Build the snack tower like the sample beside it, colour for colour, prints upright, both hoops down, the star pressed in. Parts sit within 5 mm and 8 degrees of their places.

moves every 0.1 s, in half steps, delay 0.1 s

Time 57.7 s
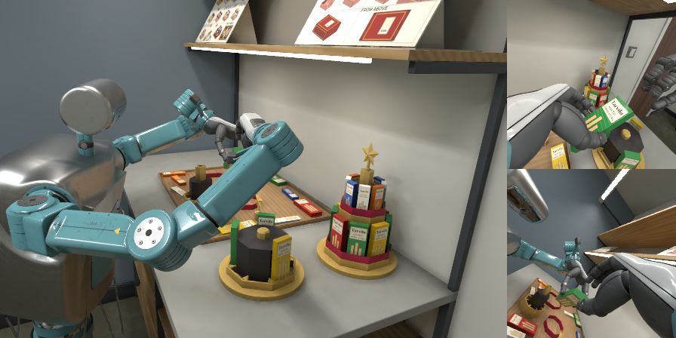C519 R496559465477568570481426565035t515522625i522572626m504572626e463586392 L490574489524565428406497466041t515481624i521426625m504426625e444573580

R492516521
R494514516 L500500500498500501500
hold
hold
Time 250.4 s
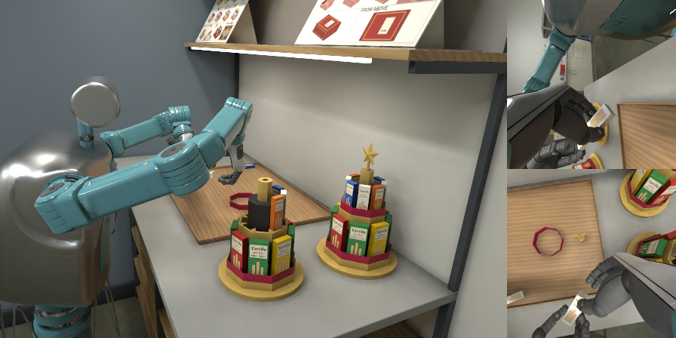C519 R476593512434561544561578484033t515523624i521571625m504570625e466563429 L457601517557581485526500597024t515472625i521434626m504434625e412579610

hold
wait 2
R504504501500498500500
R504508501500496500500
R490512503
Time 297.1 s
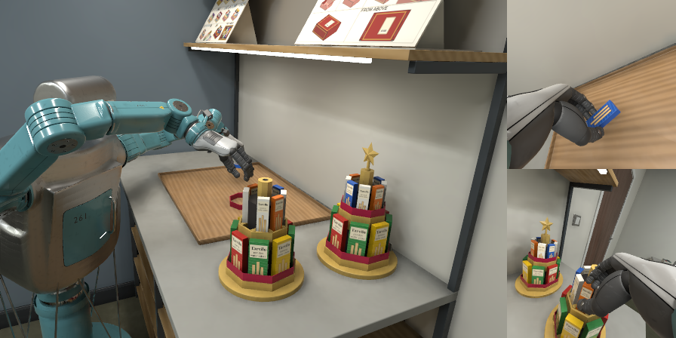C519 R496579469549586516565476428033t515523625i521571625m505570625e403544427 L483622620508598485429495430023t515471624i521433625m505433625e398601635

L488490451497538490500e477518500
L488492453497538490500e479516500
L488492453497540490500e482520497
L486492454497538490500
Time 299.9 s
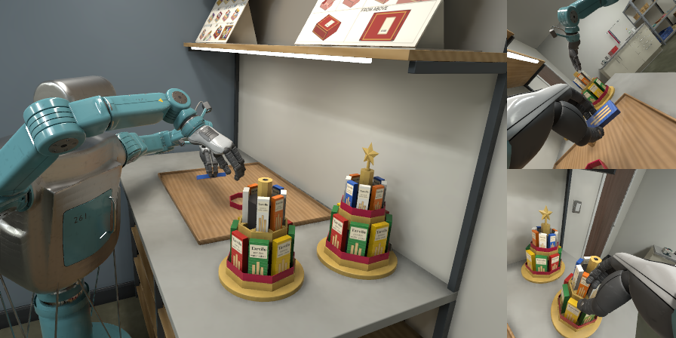C519 R489579471536590523566493425033t515523625i521571625m505570625e403544427 L465609549521589459472546585023t515471624i521433625m505433625e401605634

R473506508513504521500 L488492453503534480500e536458496
R473506508511504522500 L488490453503536480500
R473504506511502522500 L488492451503536480500
R475506507511502522500 L488492451503534480500
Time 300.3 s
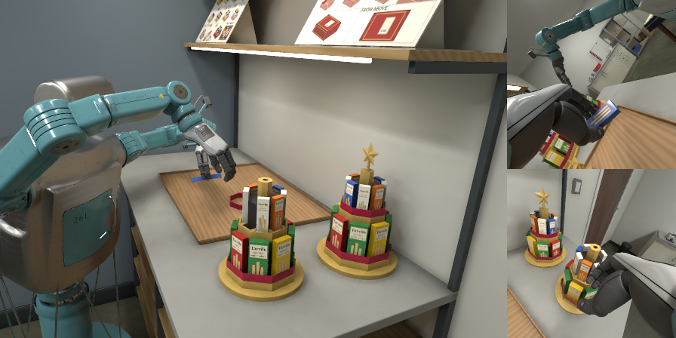C519 R483580473523593530564510423033t515523625i521571625m505570625e403544427 L462607538522587455502546589023t515471624i521433625m505433625e408597633

R475506507511504522500 L488492451504532480500
R475506507511504522500e502500506 L488492453504532478500
R473506506511504522500 L488490453504534478500
R473506506509504522500 L486490452504534478500
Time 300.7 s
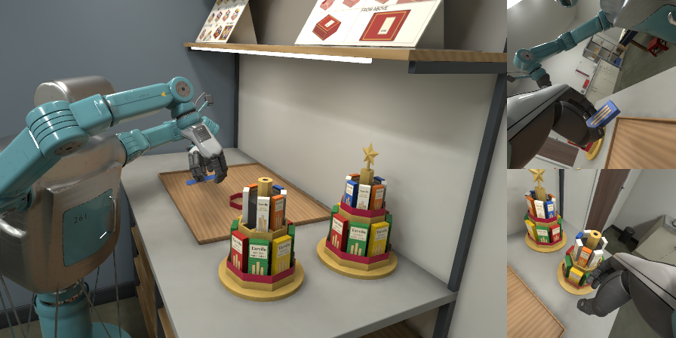C519 R477581475509592538559526423033t515523625i521571625m505570625e404545428 L460606528524584452530541586023t515471624i521433625m505433625e418589629

R475506507509502522500 L486492452504532478500
R475506507509502522500 L488492453504532478500
R473508508509504522500 L488492453504532478500e543456462
R473508508509504522500 L488492451504532478500
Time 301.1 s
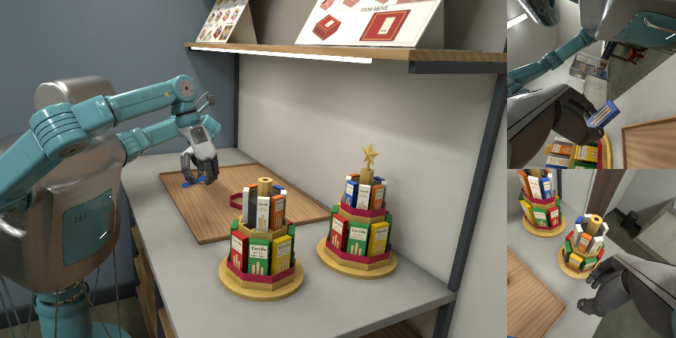C519 R471582477495590543552540424033t515523625i521571625m505570625e405546428 L457604518526582449555531577023t515471624i521433625m505433625e427581623

R473508508509502522500 L488492451505532476500
R474510510509502522500 L488492451505532476500
R474512512508502521500 L488492451505530476500
R474512512505502517500 L488490453505530476500
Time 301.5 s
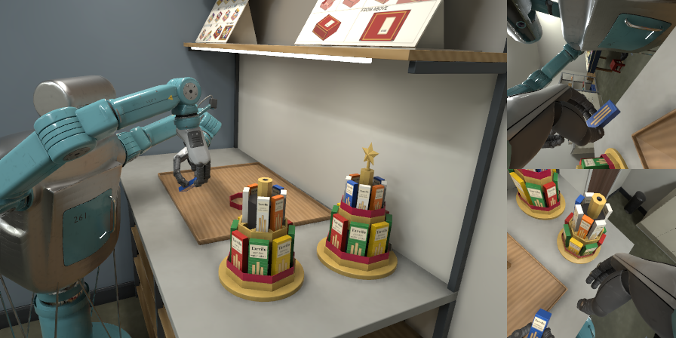C519 R465584479482585549543552426033t515523625i521571625m505570625e407548429 L455602508527579445576517563023t515471624i521433625m505433625e436573614

R475514516505502515500 L488490453505530476500
R478518519504502513500 L489492455506528477500
R483520522 L492496471504518486500
R487518520
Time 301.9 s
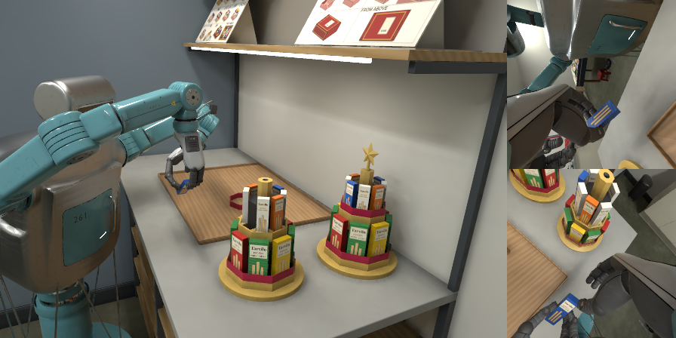C519 R460587482474581552536558427033t515523625i521571625m505570625e409550429 L452600498529577443589501546023t515471624i521433625m505433625e443567604

R494512514
L501500502498500501500
Lm500504498
hold
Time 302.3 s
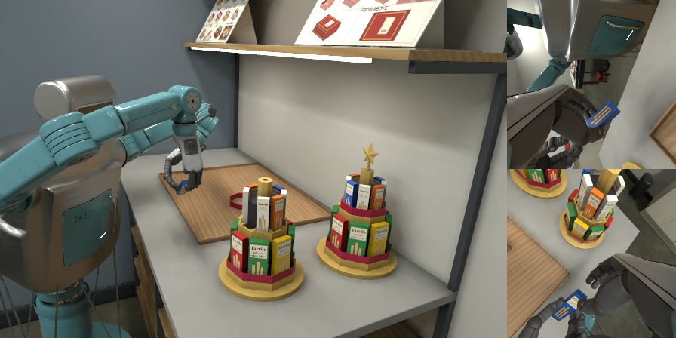C519 R458589485474581552536558427033t515523625i521571625m505570625e409551429 L452600498528577442590500544023t515471624i521433625m505433625e444566602

hold
R495514510506496498500t500507500i500496500m500495500
R491528519512494497500e498508478
R491526519i500496500m500495500
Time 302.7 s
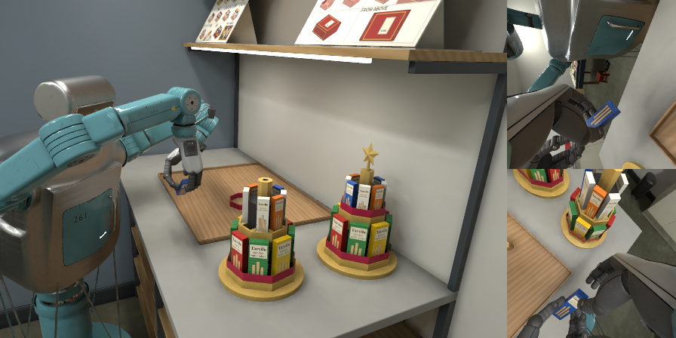C519 R458591486473580554538560430028t515526625i521569625m505568625e409551429 L452600498528576442590500545023t515471624i521433625m505433624e444567602

R493514512t500505500i500496500m500495500
R496506507t500505500i500496500m500495500
R501502502499500498500t500505500i500496500m500495500
Rt500500499i500496501m500495500
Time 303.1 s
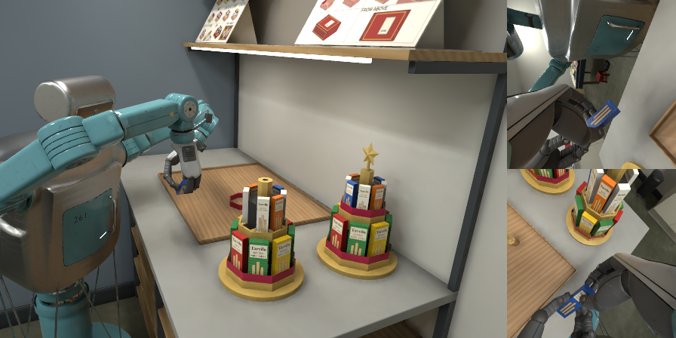C519 R457594489474579556539561431016t515532625i521564625m505562626e409552427 L452600498528576442590500545023t516471624i521433625m505433624e444567602

Rt500499500i500496501m500495500
R500500500i500495500m500494500
Ri500493500m500499500
Ri500493499
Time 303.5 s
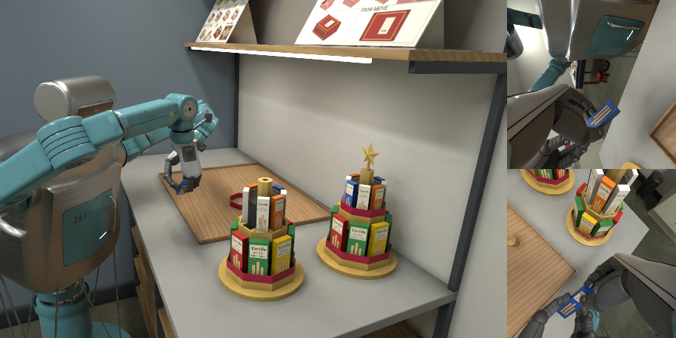C519 R457594489474579555539561431013t515530625i521559626m505557626e409552427 L452600498528576442590500545023t516471624i521433625m505433624e444567602

Ri500493499
Rt501507499i499497499m500497499
Rt501511497i499496498m500495498 Lt500496499i500503499m500502499
R500498500t501515496i499494497m500494498 L502498499t499500500i500501500m500500501
